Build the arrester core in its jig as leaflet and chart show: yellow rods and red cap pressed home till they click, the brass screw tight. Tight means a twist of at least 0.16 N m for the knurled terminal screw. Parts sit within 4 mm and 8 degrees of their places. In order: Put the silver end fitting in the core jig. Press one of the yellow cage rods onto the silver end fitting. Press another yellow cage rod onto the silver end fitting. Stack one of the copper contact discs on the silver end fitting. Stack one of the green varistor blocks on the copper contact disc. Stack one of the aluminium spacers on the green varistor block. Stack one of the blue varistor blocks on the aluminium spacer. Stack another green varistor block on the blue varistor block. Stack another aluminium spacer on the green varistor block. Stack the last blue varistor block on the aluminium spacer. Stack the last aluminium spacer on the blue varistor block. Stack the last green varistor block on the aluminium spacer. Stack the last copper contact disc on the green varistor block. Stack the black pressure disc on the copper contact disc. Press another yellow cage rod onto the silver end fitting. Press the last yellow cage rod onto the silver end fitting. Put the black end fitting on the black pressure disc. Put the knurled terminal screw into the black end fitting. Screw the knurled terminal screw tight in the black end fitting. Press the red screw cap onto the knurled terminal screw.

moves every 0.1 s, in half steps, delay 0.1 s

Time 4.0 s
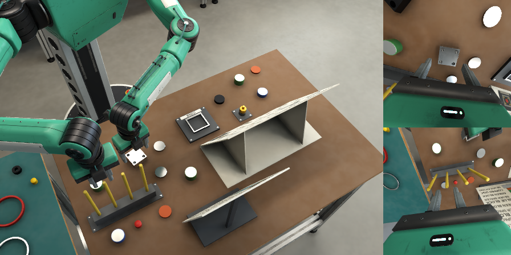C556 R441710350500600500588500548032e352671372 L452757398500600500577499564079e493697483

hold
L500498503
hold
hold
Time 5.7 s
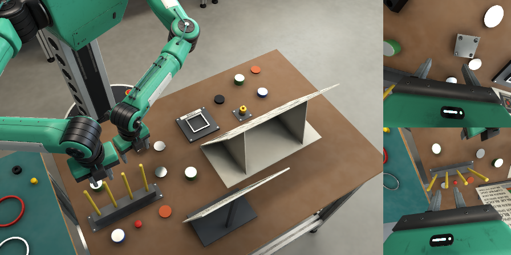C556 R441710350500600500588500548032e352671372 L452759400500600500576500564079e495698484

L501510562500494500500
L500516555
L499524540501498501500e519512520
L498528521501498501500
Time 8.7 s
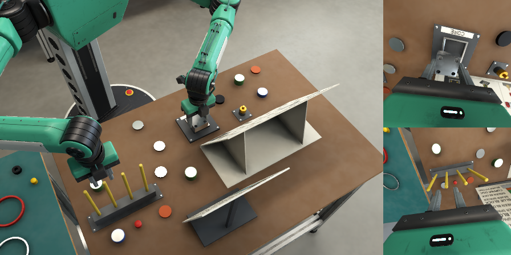C556 R441710351500600500588500548032e352671372 L507756431500600500587500550056e531695522

L505518506
hold
L500500503
hold
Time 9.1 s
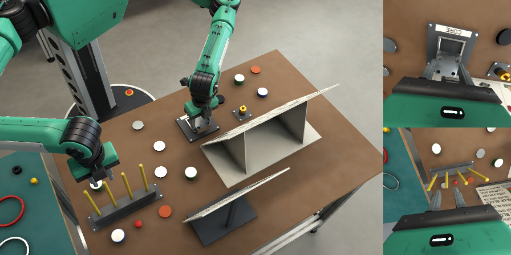C556 R441710350500600500588500548032e352671372 L509760432500600500587500549056e531697523

hold
L495498510
L494498517500502500500
L492500524
L492500524
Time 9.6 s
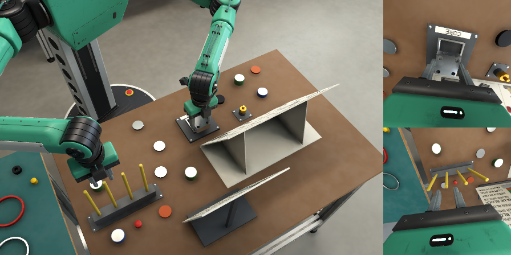C556 R441710350500600500588500548032e352671372 L508760433500600500587500549056e531697524

L491500520
L492500515
L495500513
L497500508
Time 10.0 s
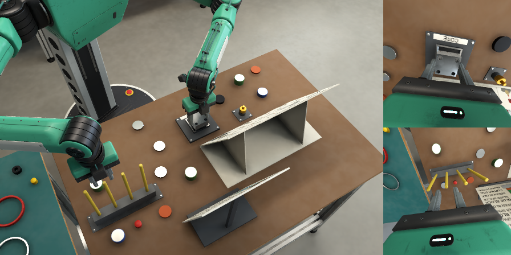C556 R441710351500600500588500548032e352671372 L507760437500600500587500548056e532697527

L498502504
L500506503
L500510503
L500510503
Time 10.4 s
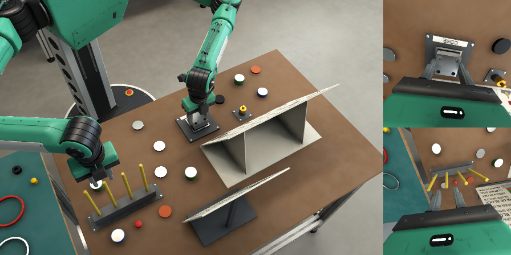C556 R441710351500600500588500548032e352671372 L507761438500600500587500548056e533698527

L500508503
L501508501
L501508501
L500508503500500500517
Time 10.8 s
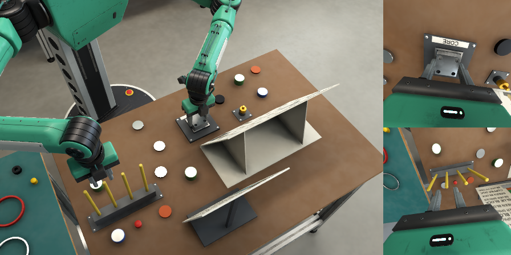C556 R441710351500600500588500548032e352671372 L507764438499600500588500548056e532700527

R500498503
hold
hold
hold
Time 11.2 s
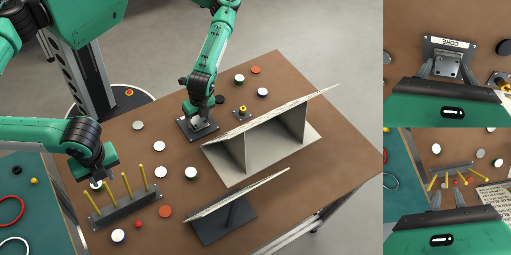C556 R441710351500600500588500548032e352671372 L507765438499600500588500548073e532700527

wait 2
R497508506
R494520508
R494526505
R497526503499500501500
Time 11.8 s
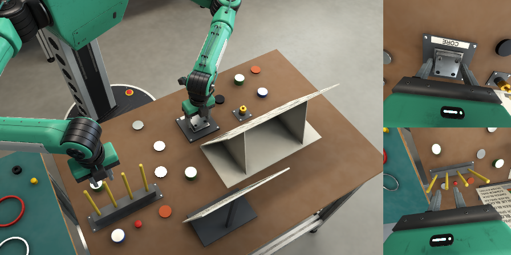C556 R441712351500600500588500548032e351671372 L507765438499600500588500548073e532700527

R498524504
R498520504 L500500503
R500510503
R500502503
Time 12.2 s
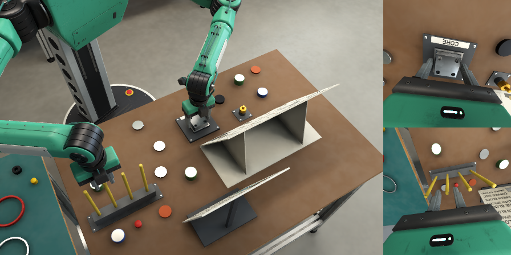C556 R440718351500600500588501548032e351673372 L507765438499600500588500548073e532700527

R500498503
hold
R500498503500500500468
hold
hold
